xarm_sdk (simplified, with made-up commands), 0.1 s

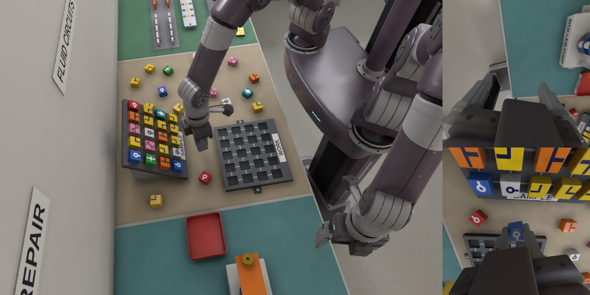R 467 -31 71, 0 0 -100, 6 -100 0, 29. L 266 400 167, -1 -1 -100, 91 -42 0, 94. Base. Camera 572 498 868, -17 -52 -84, -94 34 -2
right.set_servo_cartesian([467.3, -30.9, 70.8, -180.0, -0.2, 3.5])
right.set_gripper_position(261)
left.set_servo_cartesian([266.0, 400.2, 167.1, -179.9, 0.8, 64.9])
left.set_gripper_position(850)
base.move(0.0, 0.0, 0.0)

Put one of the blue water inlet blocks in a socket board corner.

right.set_servo_cartesian([449.9, 11.8, 80.3, -180.0, 0.0, -0.7])
right.set_gripper_position(0)
left.set_servo_cartesian([266.2, 400.6, 166.9, -179.9, 0.8, 64.9])
base.move(-0.1, -0.1, 0.0)
